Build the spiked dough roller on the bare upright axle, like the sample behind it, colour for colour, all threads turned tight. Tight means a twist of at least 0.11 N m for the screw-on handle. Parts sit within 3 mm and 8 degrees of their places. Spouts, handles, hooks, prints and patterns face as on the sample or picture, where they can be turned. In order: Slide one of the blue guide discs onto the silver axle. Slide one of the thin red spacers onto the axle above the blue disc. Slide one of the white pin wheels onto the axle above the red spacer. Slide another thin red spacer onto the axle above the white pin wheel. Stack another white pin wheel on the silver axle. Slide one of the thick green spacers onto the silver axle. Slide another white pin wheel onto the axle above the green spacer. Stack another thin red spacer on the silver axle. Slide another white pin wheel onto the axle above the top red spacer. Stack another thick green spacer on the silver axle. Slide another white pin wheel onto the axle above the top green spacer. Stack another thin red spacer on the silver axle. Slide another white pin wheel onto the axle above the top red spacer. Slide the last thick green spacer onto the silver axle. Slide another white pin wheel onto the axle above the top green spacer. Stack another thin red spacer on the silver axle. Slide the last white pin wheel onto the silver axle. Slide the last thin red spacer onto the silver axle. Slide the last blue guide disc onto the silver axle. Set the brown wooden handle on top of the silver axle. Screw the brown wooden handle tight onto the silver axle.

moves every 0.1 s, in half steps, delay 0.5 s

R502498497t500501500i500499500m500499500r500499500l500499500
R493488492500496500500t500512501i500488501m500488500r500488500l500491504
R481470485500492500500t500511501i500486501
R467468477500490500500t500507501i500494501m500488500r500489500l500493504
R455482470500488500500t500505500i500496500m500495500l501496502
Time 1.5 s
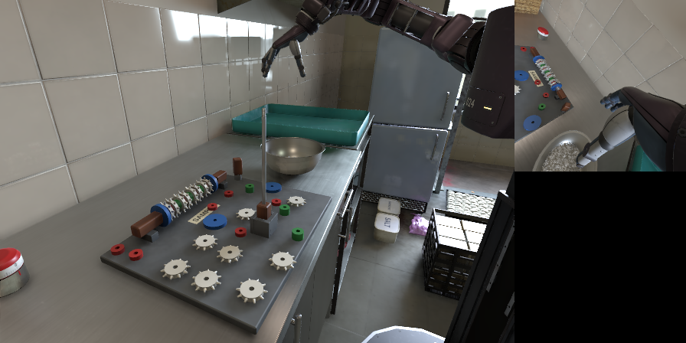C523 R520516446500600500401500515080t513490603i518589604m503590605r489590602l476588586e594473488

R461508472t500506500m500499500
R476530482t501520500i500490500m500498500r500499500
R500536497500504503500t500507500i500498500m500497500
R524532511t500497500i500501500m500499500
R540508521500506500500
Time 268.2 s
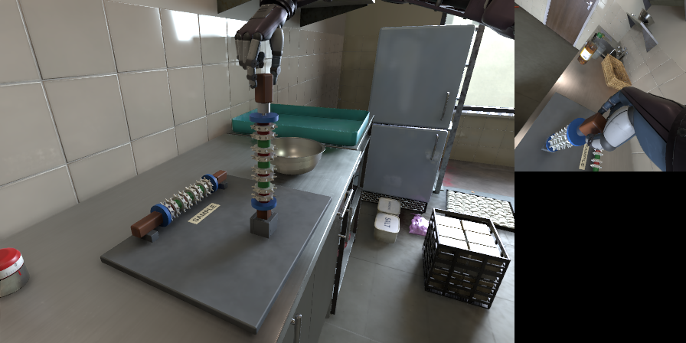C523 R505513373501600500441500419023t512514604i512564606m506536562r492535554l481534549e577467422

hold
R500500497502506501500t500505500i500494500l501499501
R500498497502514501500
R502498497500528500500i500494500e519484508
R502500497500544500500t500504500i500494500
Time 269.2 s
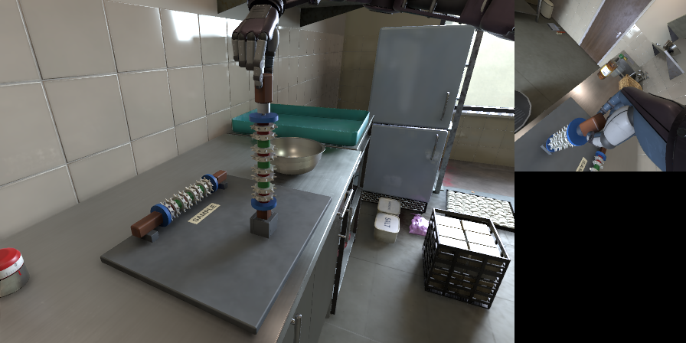C523 R504513373501600500460500408016t512518604i512559606m506536562r492534555l482533550e571472420

R501498496500594500500t502511497r500500497
R500498497499596502500t502512497m500500497l501500498
R498498499499598502500m500500497r500500498l501500498e465452450
R498498499500596500500r500500498
R498498496502592501500m500500497r500500498l500500498
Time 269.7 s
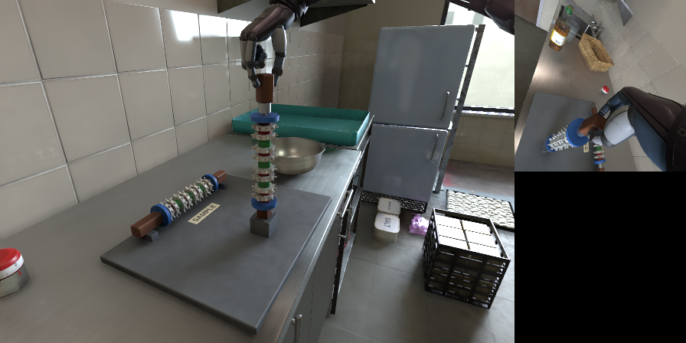C523 R505513373500600501408500461012t512521604i513554605m506536561r492534555l482533549e580460420

R499496494502578501500e456470443
R501498496500558500500m500500497r500500498l500500498e469470448
R501498498500532500500
R501498498500512500500
Rm500501499r500501498l500501499
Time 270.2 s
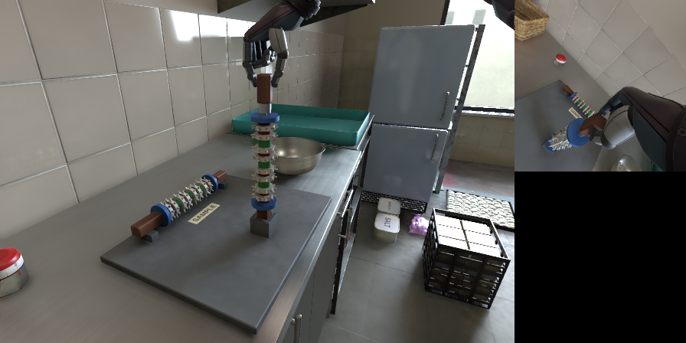C523 R505513373500600500410500543011t512521604i513553605m506537557r492534551l483533546e573447409

hold
hold
hold
R502496494
hold
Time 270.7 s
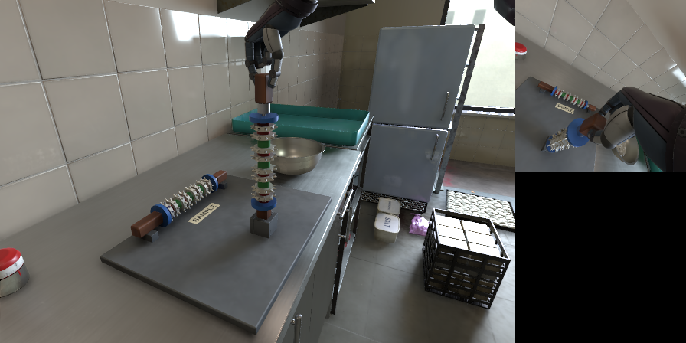C523 R504513373500600500430500572011t512521604i513553605m506537554r492534549l482533544e566442399

hold
hold
R501494498500494500500t501506499i500495499
R501494498500480500500t499500500i500499500
R501494498500444500500t500498500i500502500e537514541
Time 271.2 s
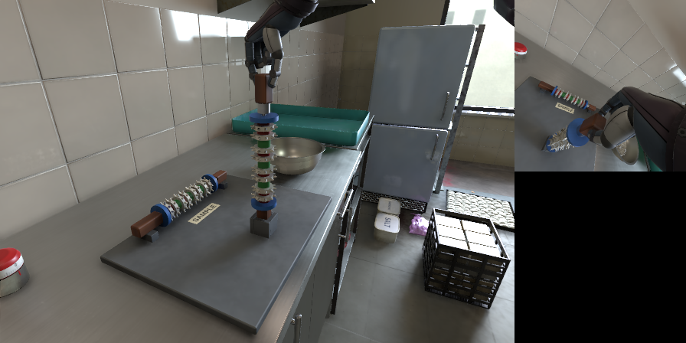C523 R504513373500600500430500571011t512521604i513553605m506537553r492534548l482534544e566442399

R502498497500410500500t500496500i501504500
R504498498500392500500t500493500i500509500m500499502r500500502l500500501
R503500500500388500500i500509500m500500505r500500503l500499503e552548563
R500500497500394500500t500497500i499506500m500499506
R498500496500400500500i500502500m499499506r500499505l501498503
R498500496500402500500m499500504l501499502
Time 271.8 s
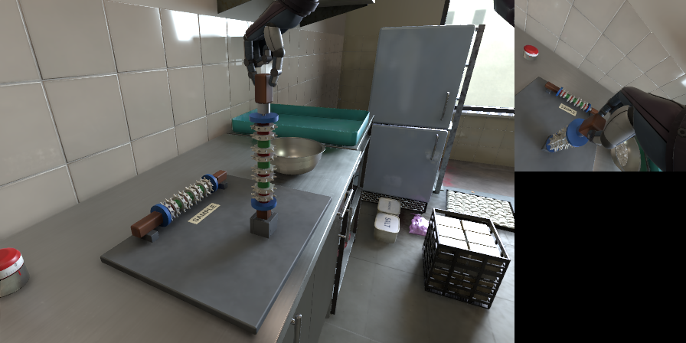C523 R504512373500600500418500557013t512520604i513555605m506537553r492534548l482534544e570443403

R500500497500400500500m500500503r500500504l501499502
R501500498500398500500r500500502
R500500497500392500500m500500501l500500501
R499500494500398500500
R499500494500418500500
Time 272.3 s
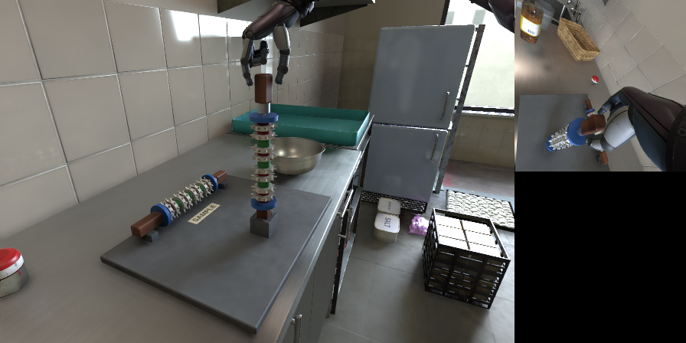C523 R505512373501600501405501468024t512514604i513564605m506536559r492534551l482533547e580455418

R501498496500446500500l500501501e463512482
R502498497500474500500
R504498498
hold
hold
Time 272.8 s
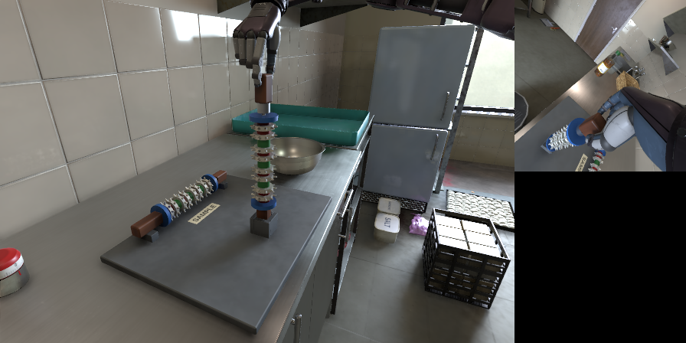C523 R504512373500600501466501406023t512514604i513564605m505536562r492533555l482532549e571472420

hold
hold
R500500497
hold
hold
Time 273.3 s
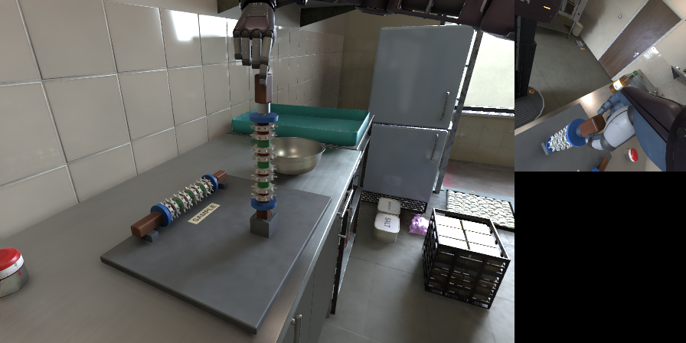C523 R505512373500600500490500400023t512514604i513564605m505536562r492533555l482533550e566473418

hold
R502500497500506500500t501509500i500495500
R502500497500514500500t501510500
R502498497500528500500t500504500i500495500
R501498498502544501500t500503500i500495500e532484514
R501500498502570501500i500496499
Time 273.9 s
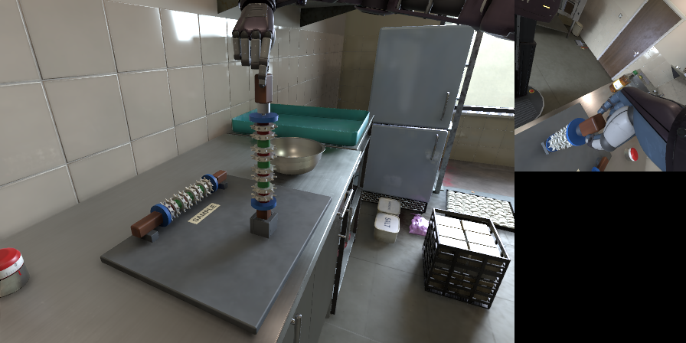C523 R504512373500600500490500400023t512514604i513564605m505536562r492533555l482533550e566473418

R502498497500594500500t500507498i500492498m500500498r500501498l500500499e556458516
R502498494499604502500t500511497i501489497m500500497r500500497l500500498
R502498494499602502500
R501498496499598502500t501510498m500500497r500500498l501500498e521428476
R501498496500598500500t502510498i501490498r500500498l501500498e506434469
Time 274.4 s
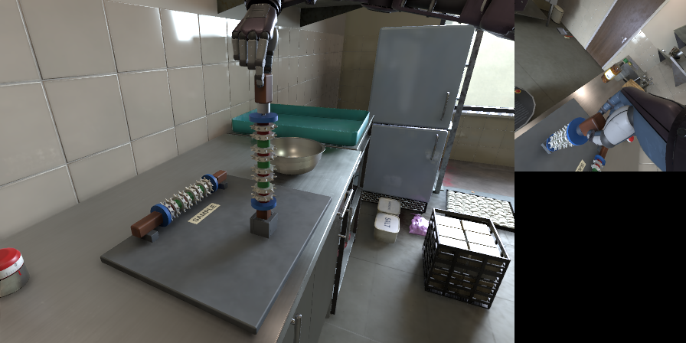C523 R504512374500600501466501406014t513521604i513558605m505536562r492533555l482533550e570472420

R501498496500600500500m500500497r500500498e485454468
R498498496499604502500r500500498l500500498
R497498498499608502500
R497498498502612501500t502511497m500500498r499500498l500500498e443448423
R498498496502600501500e446450420
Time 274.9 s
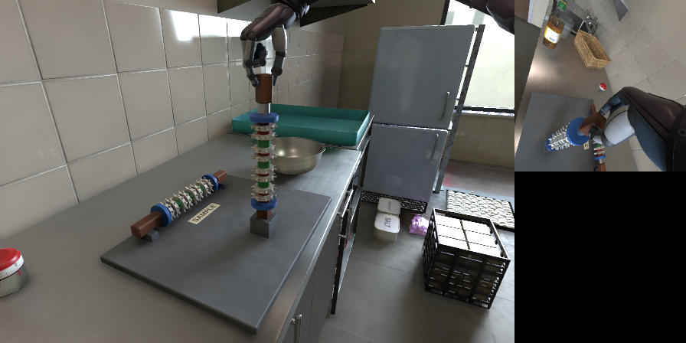C523 R505512373500600501405500467010t512524604i513556605m505536558r492534552l483533548e580458419

R501498496502574501500e462458428
R501498498500548500500i502490497m500501498r500501499l500501499e478468447
hold
hold
hold
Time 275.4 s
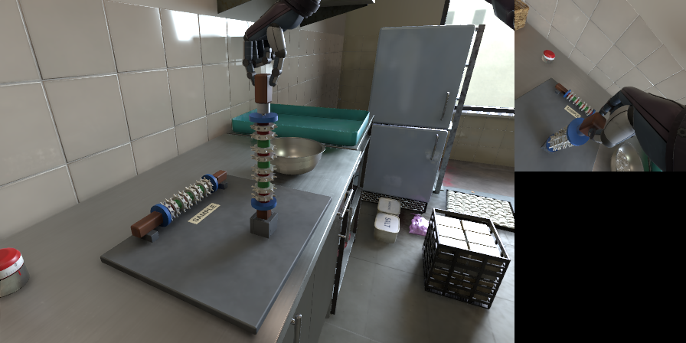C523 R504512373500600500417500556010t512523604i513556605m505536555r492533549l482533545e571446407

Rr500501499l500501499
Rt502509498i501491498
R501498496500496500500t500504499i500496499
R501498496500488500500t500499500i500501500r500499501l500499501
R501500496500456500500t500497500i500502500l500499501
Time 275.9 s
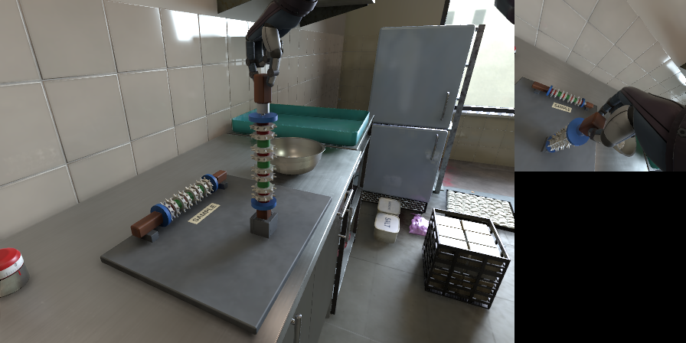C523 R504512373500600500436500577010t513524604i513555605m505537553r492534548l482534544e566439396

R501500496500416500500t500496500i500504500e546522561
R503500500500392500500t500493500i500507500m500499503r500500502l501499502
R503498500500386500500t500494500m500499506r500500502l501498502e558564585
R501500498500390500500m500499506r500500504l501499504
R500500497500398500500m500500505l500500503
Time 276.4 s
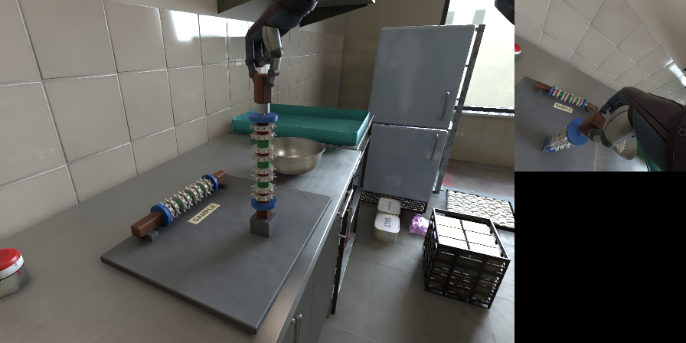C523 R504512373500600500431500573012t513522604i513557605m505537553r492534548l482534543e566439397

R498498496500406500500m500500504l500500502e515550537
R498498496500406500500r500500502l500500502
R500500497500404500500
R500502500500396500500r500500502
R500500497500390500500r500500502l500500501e446556494
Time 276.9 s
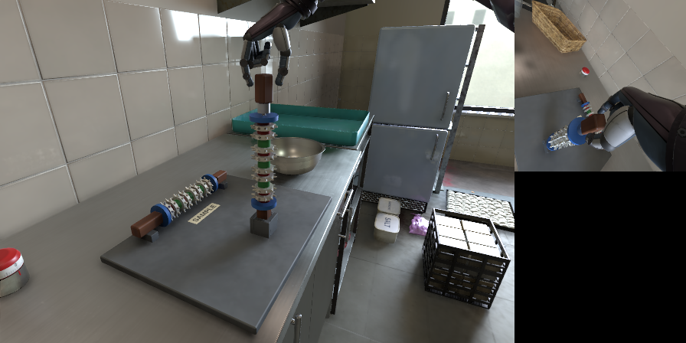C523 R505512373500600501401501488022t513515604i513564605m505536559r492534551l482532547e579451415

R499500494499404502500
R501498493499430502500
R504500495500460500500
hold
hold
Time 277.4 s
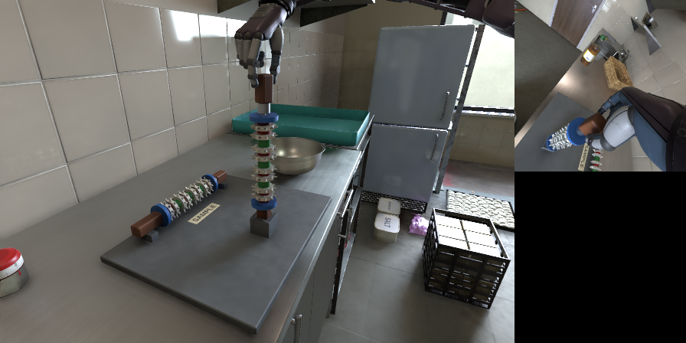C523 R505512374501600501445501417023t513515604i513564605m505536562r492534554l482532549e576466421

R501498498
Rt500503500i500497500
R500500497500506500500t500505500i500495500
R500500497500512500500
R502498497500524500500t500504500i500495500e519486508
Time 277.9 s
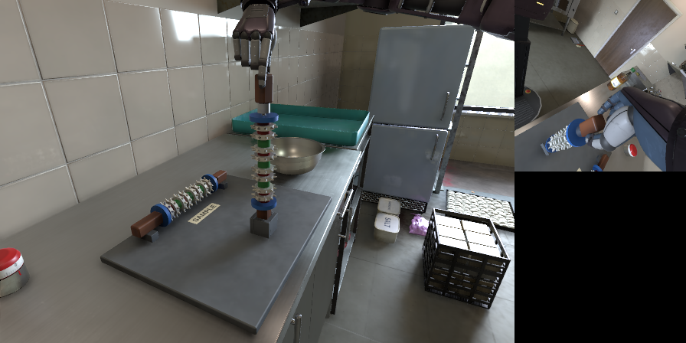C523 R505512373500600500485500401023t513515604i513564605m505536562r492534556l482532550e567473418

R502498497502540501500t500502500i500497500
R502498497502566501500t500506499i500493499m500500499r500500498l500501499
R501500496500592500500t500503499i500497499m500500497l501500498e553458513
R501498496500602500500t500506499i500494499r500500497
R502498494500598500500t501506499i501494499m500500497l501500498
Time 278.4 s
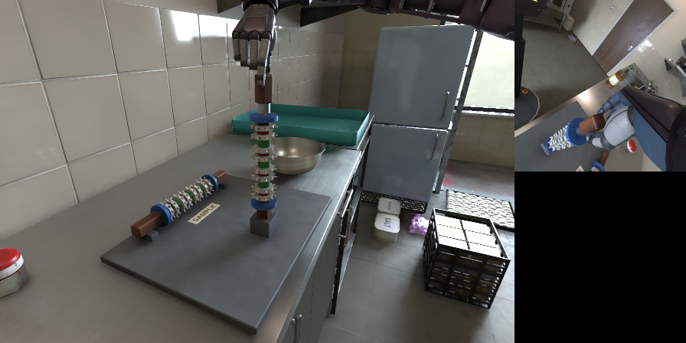C523 R504512373500600500480500402018t513518604i513561605m505536562r492534556l482532550e568473419

R502498494499594502500t501507499i501493499m500500497r500500498l500500498
R501498496499596502500t501507499i501493498r500500498
R500498497500598500500t502509498i501492497m500500497r500500498l500500498e487450465
R498498499500604500500r500500498
R497498498499608502500t502511497i501490497m500500497r500500498l501501498
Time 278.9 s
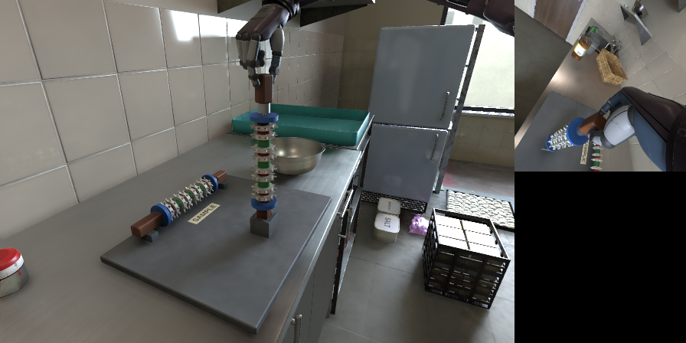C523 R504512373500600501422501438012t512522604i513556605m505536559r492534553l483533548e578463421

R498498496502610501500i501490498r500500498e444452426
R498498496502604501500m500501498l500501498e445452414
R500498497502582501500
R502498497500556500500t501510498m500501499r499501499e472476445
R501498498500528500500
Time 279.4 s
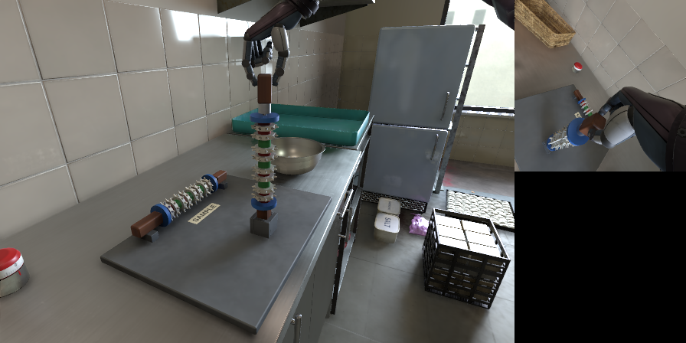C523 R505512373501600500402501521010t513523604i513555604m505536555r492534550l482533545e577449413

R501498498
hold
Rr500501499l500501499
Rt501508498i501492498l500501500
R501500496500494500500t500503499i500497499
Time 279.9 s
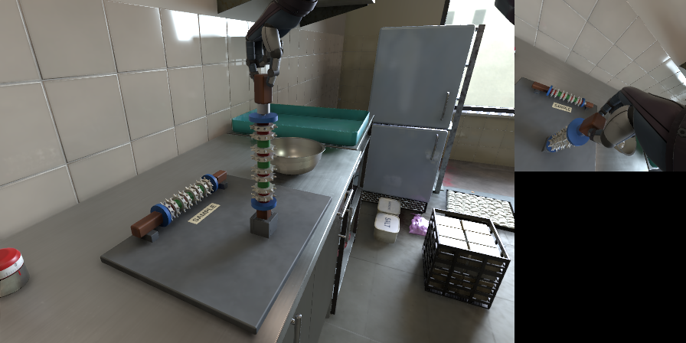C523 R504512373500600500439500579011t513523604i513555605m505537553r492534548l482534543e566439396

R501500496501484498500t500499500i500501500r500499501l500499501
R501500498501450498500t500497500i500503500l500499500
R500500497498410499500t500495500i500505500e549538581
R501500498498390499500t500492500i500508500m500499504r500500503l501499502
R503498500499386502500t500494500i500506500m500500505r500500503l501499505
R502500497499392502500m500500505
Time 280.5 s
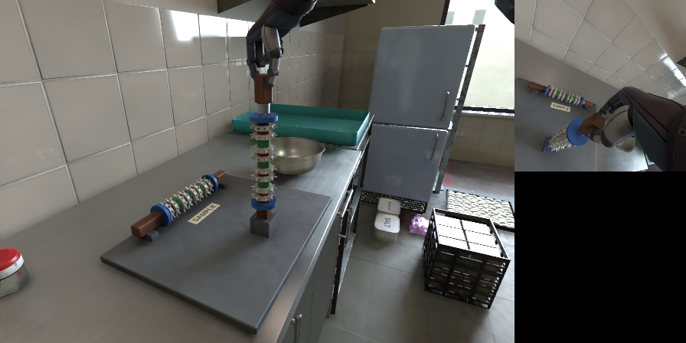C523 R504512373500600500439500579011t512523604i513555605m505538553r491535547l482535543e566438394

R499498494499398502500m500500505r500500502l500500502
R498498496500400500500m500500505r500500502l500500501
R498498499500402500500l500500502
R500500500500402500500m500500502r500500502
R500500500500394500500
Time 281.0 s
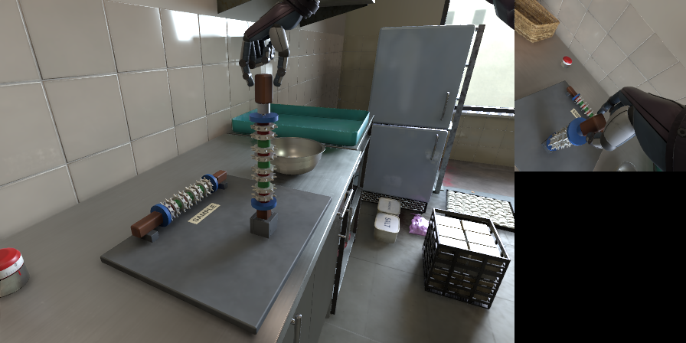C523 R505513373501600500402501517022t512515604i513563605m505537556r492534550l482533545e576447411

R501500496499392502500r500500502
R501500493499412502500
R499500494499440502500e464516485
R501498496502470501500
hold
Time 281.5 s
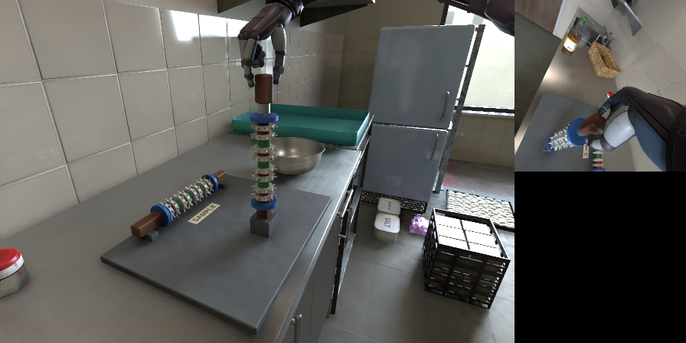C523 R505512373501600500424501435024t512514604i513564605m505537562r492534553l482533549e579464421

hold
R501500498
hold
Rt500501500i500499500
R501500496500504500500t500510500i500495500
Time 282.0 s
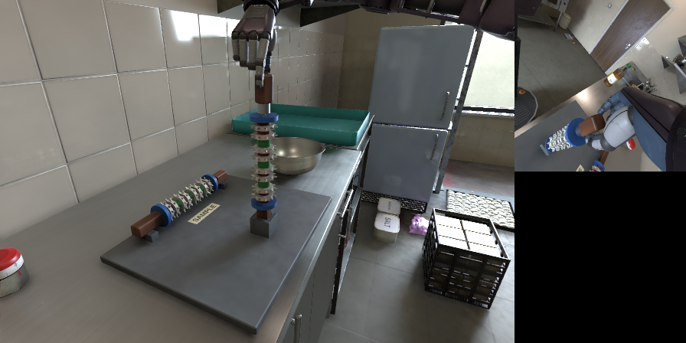C523 R504512373500600500479500402024t512514604i513564605m505537562r492534555l482533550e568472419

R502498497500510500500
R502498497500522500500t500504500i500495500
R502498497500536500500t500499500i500498500
R502500497500560500500t501503499i501493499m500500499r500500499
R501500496502590501500t501509498i501490498m500500497r500500497l500500498e550456511
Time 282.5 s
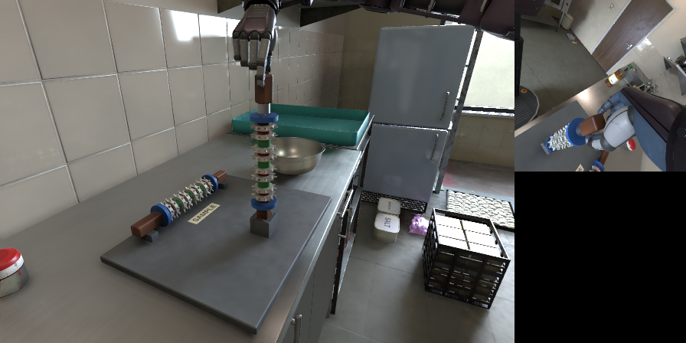C523 R504512373500600500480500402023t512515604i513564605m505537562r492534555l482533550e568472419

R501498496502602501500t501511498i501490498l501500498e550432498
R502496494499598502500t501510498i501491498m500500497e536418483
R502498494497594500500m500500497r500500498l501501498
R501498496498594499500t501510497i501490497r500500498e502444471
R500498497500596500500i501490497m500500497r500500498l500500498e484468472
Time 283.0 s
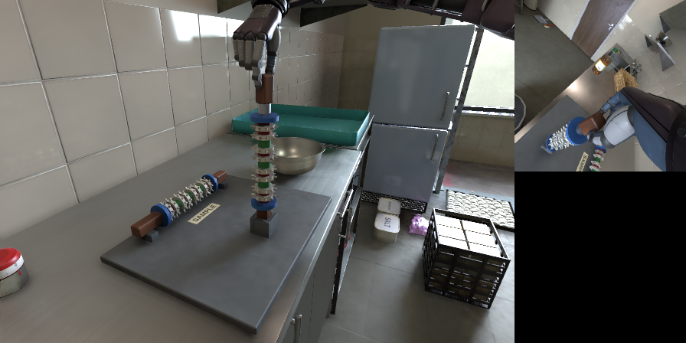C523 R504513373500600500447501415014t513521604i513558605m505537561r492534555l482533550e573470421

R498498499502602501500r500500498l500500498
R498498499502610501500t502511498m500500498r500500498
R498498496500614500500m500500498r500500498l500500498e440448421
R499496494500616500500e438446404
R501498496502598501500e451448404
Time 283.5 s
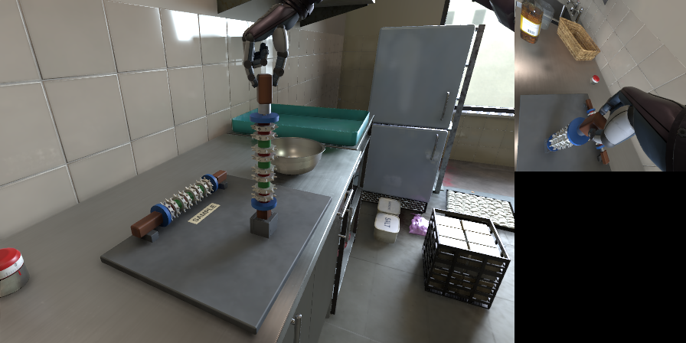C523 R505513373501600500401501485010t512523604i513556605m506537557r492534551l483534546e580453417

R500498497502572501500m500501499r500501499l500501499e467462419
R501496498502542501500t503508498i501493498m500501499
Rt502504499i500496499
R501498498m500500501r500501500l500500501
Rm500499502r500501501
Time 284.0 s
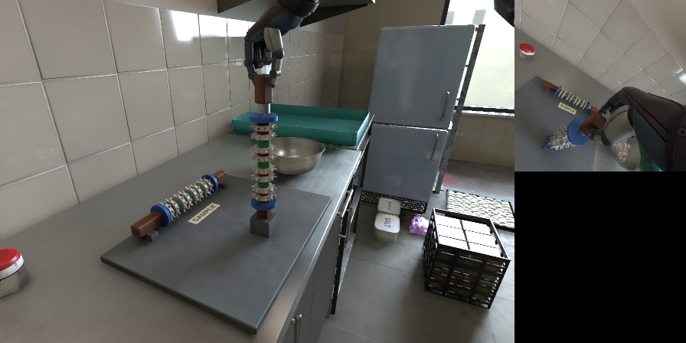C523 R505513373500600500432500573010t512523604i513555605m506537554r492534548l482533544e568442400

Ri500496499m500499503
Rt501503500i500497500m500500501r500500501
R501498496500494500500t500501500i500499500m500501499r500499500
R501500498498478499500t500499500i500501500m500500499r500500499l500500499
R501500498498442499500t500497500i500503500m500500499r500500499
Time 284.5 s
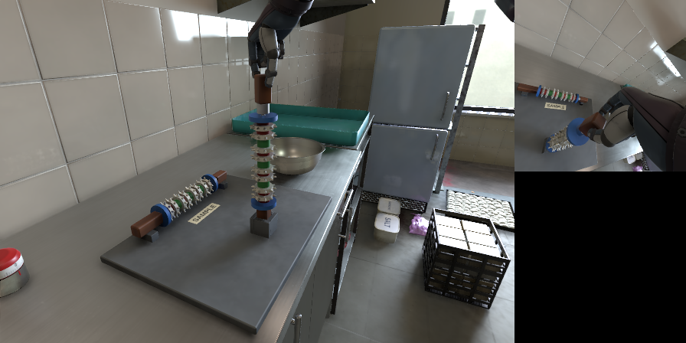C523 R504513373500600500452499588011t513523604i513556605m506538553r492535548l482534544e563437390

R501500498500410500500t500494500i500505500l501500500
R502500497500396500500t500492500i500507500m500500503r500499503l500500501e555544593
R502500497500392500500t500495500m500500505l501499505
R501500498500394500500m500500505l500499504
R500500497500396500500i501500500m500500505r500500502
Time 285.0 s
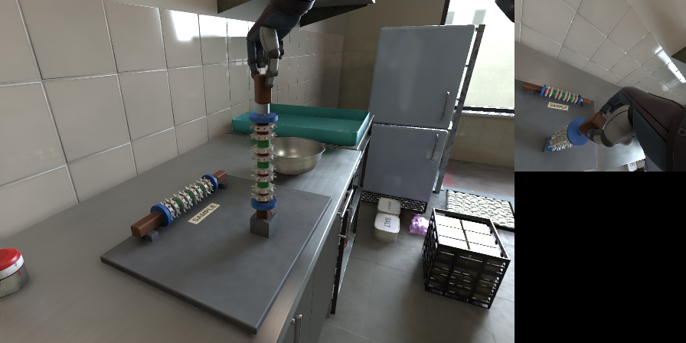C523 R504513373500600500442500582013t513522605i512557605m506537554r492535548l482534544e564437391

R498498496500398500500i500499500l500500501e526570555
R498498496499400502500m500499503r500500502l500500501e506598555
R498500499500398500500l500500501e487606543
R502502501500394500500r500500502l500500501
R501500498500410500500l500500501
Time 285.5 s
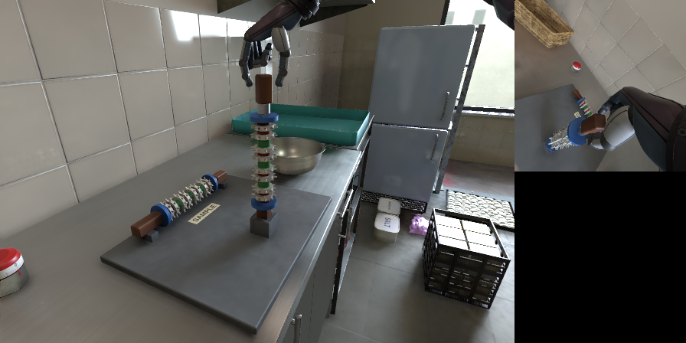C523 R505513373501600500400501503024t513515605i512565605m506537559r492534551l482533548e577447412

R499498494499432502500r500500502
R501498493500460500500
Rl501500501
R504500498
hold
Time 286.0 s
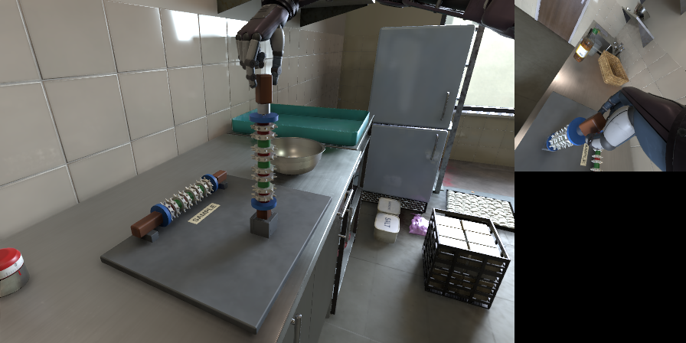C523 R505513374501600500435500424023t513514605i512564605m506536562r492534554l482533549e577469423

hold
hold
R500500497500506500500t500505500i500495500
R500500497500514500500
R501498496502528501500t500505500
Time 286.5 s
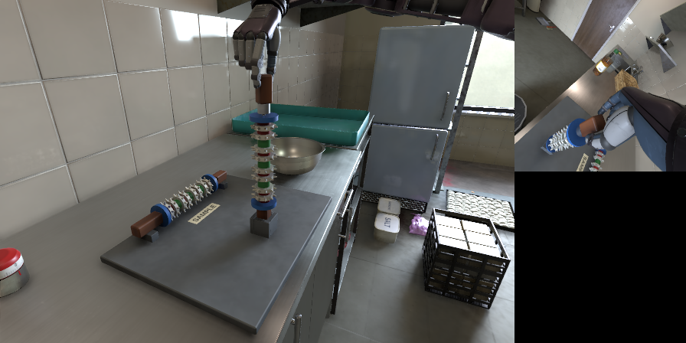C523 R505513373500600500456500410023t513514605i512564605m506536562r492534555l482533550e572474422

R502498497502544501500t500499500e526476505
R502498497502566501500t500504499i501496499
R502498497500584500500t500509498i501491498m500500498r499500498l500500498
R501498496500590500500t501513497i502489497m500500497
R501498496499592502500r500500497e508442481
R501498496499594502500i501491498m500500497l500500498
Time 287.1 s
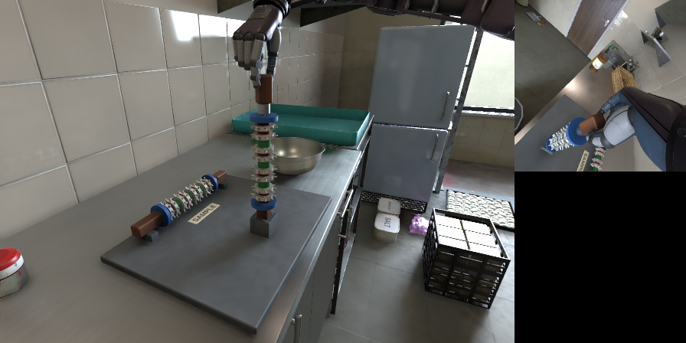C523 R504513373500600500446500416017t513518605i512560605m506536562r492534555l483533550e574473422

R501498496500594500500m500500497r500500498
R498498496500596500500t502509498r500500498l501500498
R498498496500592500500i501490498m500500497r500500498l501500498e454460449
R500498497502578501500t502510498r500500498e459460448
R500498497502558501500e471458450
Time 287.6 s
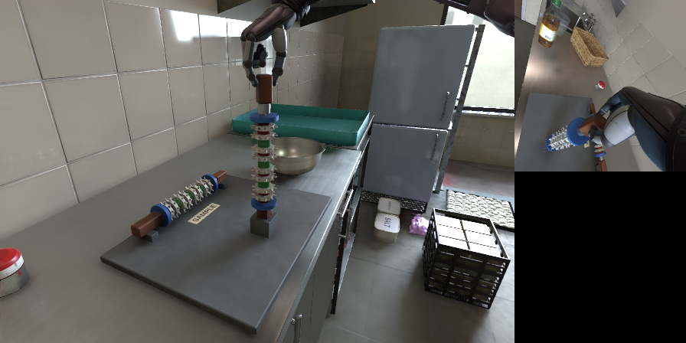C523 R505513373500600501404501471010t512523604i514555604m506536560r491534553l482533548e580461420

R501498498500532500500m500500498r500500498l500500498
R501500498500512500500
R501500498
Rt502511497i501490497m500501499r500501499l500501499
Rt502510498i501491498
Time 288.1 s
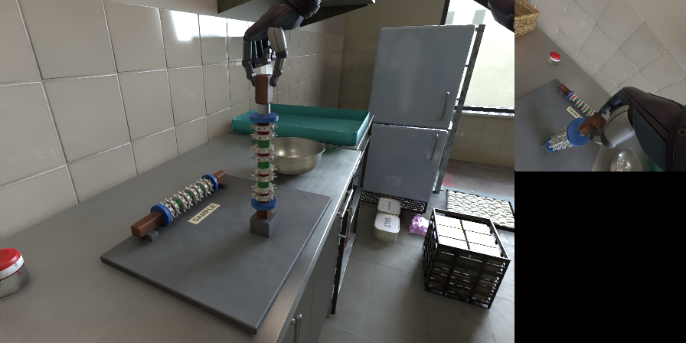C523 R505513373500600500412500547010t512523604i513555605m506536556r492534550l483533546e571450410

R501500496500496500500t501504499i500496499
R501500496500488500500t500499500i500501500m500499501r500499501l500499500
R500500497500458500500t500497500i500502500e525510527
R500500497498424499500t500495500i501504500
R501500498498402499500t500493500i500507500m500500503r500500502l500500502
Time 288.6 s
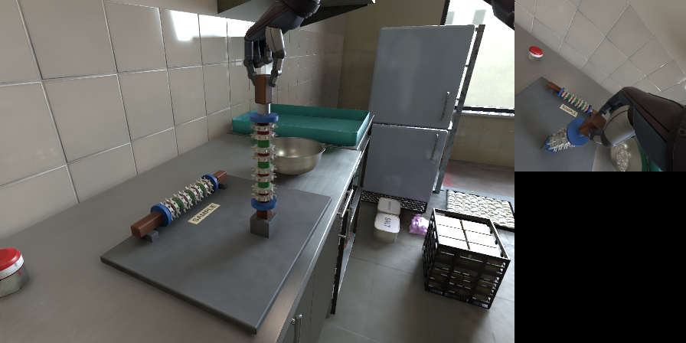C523 R505513373500600500420500560010t512523604i513555605m506536554r492534548l482533544e569447406

R503500500500398500500t500493500i500507500m500500505r500500503l500500503
R501498498500398500500t500496500i499507500m500500505l500501504
R499498494500400500500t500499500i500502500m500500505r499501504l500500504
R498498496499398502500e496570528
R498500499500398500500i500498500m500501503r500501503l501499502
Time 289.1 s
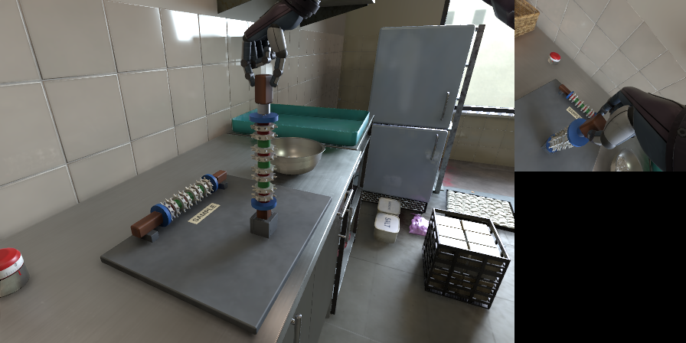C523 R504513373500600500406500534015t512520604i513558605m506536554r492533549l482533543e573449411

R500502500500396500500r500500502l500500501
R501500496500394500500e449544488
R501500493499408502500l500500501
R499498494499430502500e458514480
R502498497500458500500
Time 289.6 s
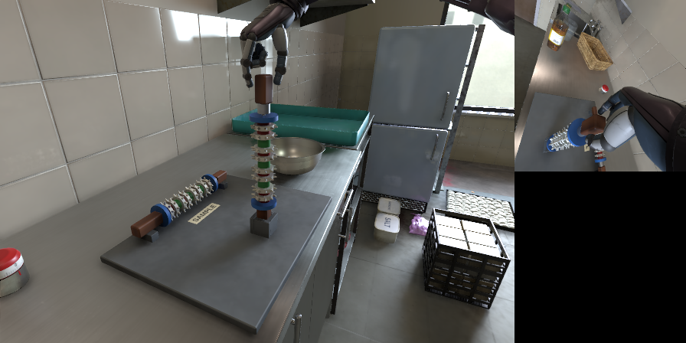C523 R505512373501600500415501448024t512514604i513565605m506536561r492534553l482533549e579463421

R504498498502482501500
hold
hold
hold
hold
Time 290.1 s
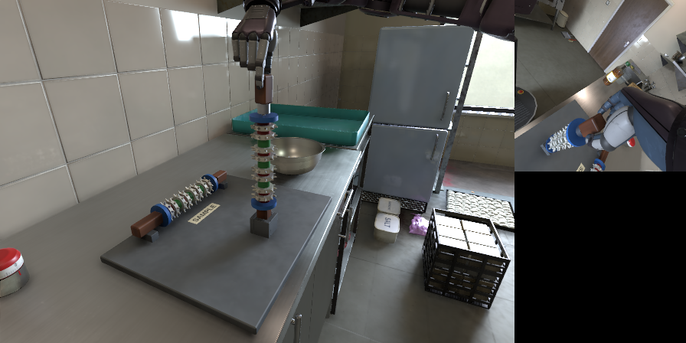C523 R504513373500600500481500402023t512514604i513564605m506537562r492534555l482533550e568474419

R501500496500506500500t500507500i500495500
R501500496500514500500t500510500
R501498498500528500500t500504500i500495500
R501498498500544500500t500498500i500495500
R502498497500570500500t500501499e545474517
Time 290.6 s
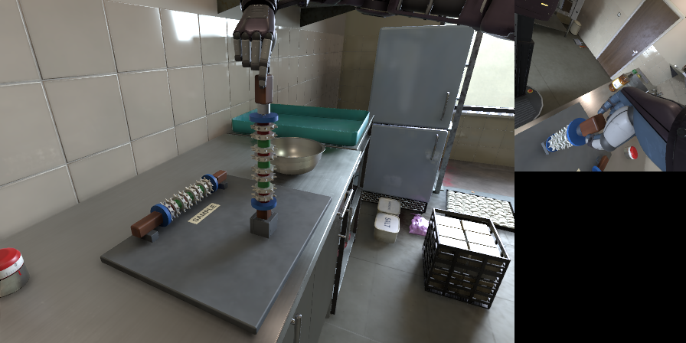C523 R505513373500600500488500401023t512514604i513564605m506537562r492534555l482533550e566474418

R501500496502590501500t501508498i501492498m500500498r500500498l500500498
R502498494502600501500t501514498i501489497m500500497l501500498
R502498494500598500500r500500497e536436493
R501498496497598500500m500500497l501500498
R501498496499598502500t502510497i502489497r500500498
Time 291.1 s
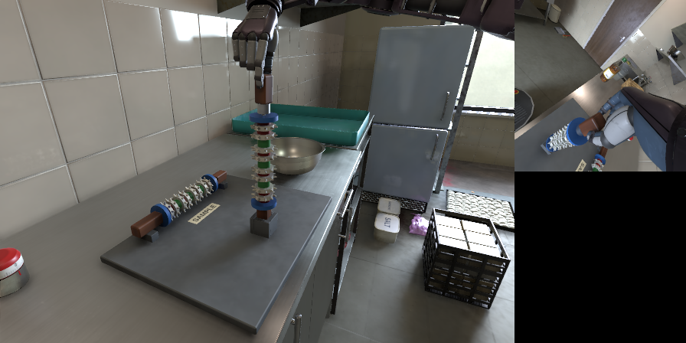C523 R504513373500600500464500407016t512519604i513558605m506537562r492534555l482533550e570473420

R501498496500600500500m500500497r500500498l500500498
R500498497500604500500r500500498l500500498
R497498498500606500500e454452444
R497498498502606501500i501490497m500500498r500500498l500501498
R500498497502590501500e450462434
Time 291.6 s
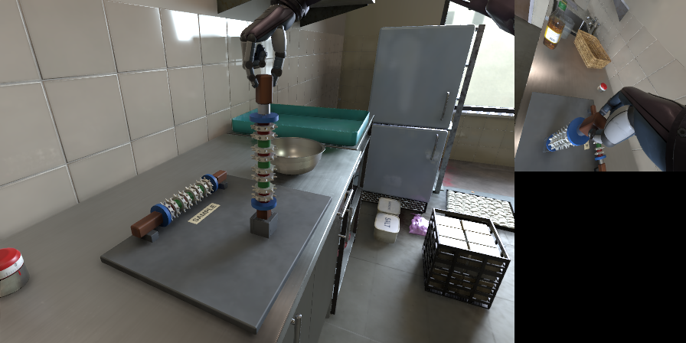C523 R505513373500600500406500467010t512523604i513555605m506537559r492534553l483533548e580459420

R501498496502568501500e465462437
R501498498500540500500m500500498r500501498l500501499e483468454
hold
R502498497500504500500
hold
